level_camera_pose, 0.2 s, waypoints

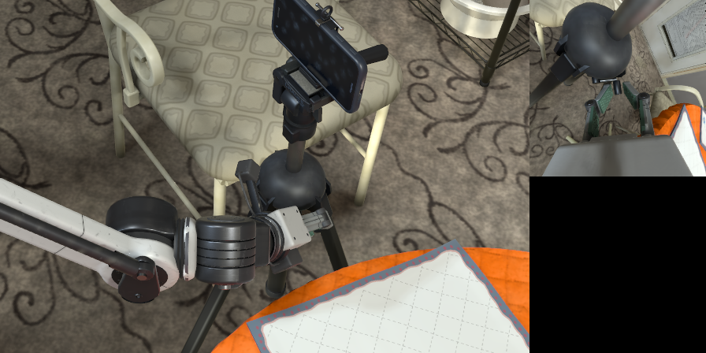R 135 1071 699, 52 64 57, 74 -67 7, 22. Base. Camera 1845, 5 81 59, 100 -6 0
R534768425552564557574433507022 B500500500

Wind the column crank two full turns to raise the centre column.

R534768425550565557576435507022
